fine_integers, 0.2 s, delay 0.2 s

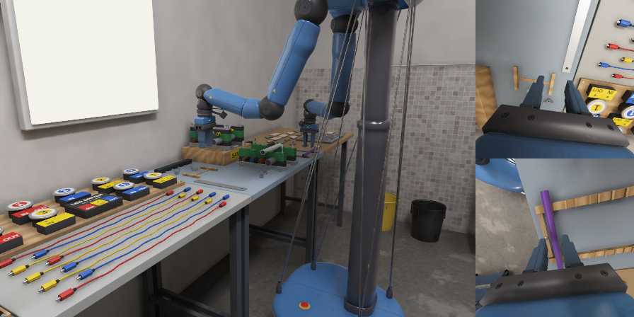R 307 -454 62, 0 1 -100, 100 1 0, 31. L 538 219 161, 0 0 -100, 0 100 0, 42. Base. Camera -359 1423 456, 51 -83 -23, -86 -52 -1
30662,-45422,6210,-22143,-22258,-113,3055,53850,21873,16051,-62,31371,-2,4186,0,0,0

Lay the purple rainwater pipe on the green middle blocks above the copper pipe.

30455,-46416,5260,-22167,-22305,6,3055,53847,21898,16046,-62,31372,2,4186,3,-8,-1
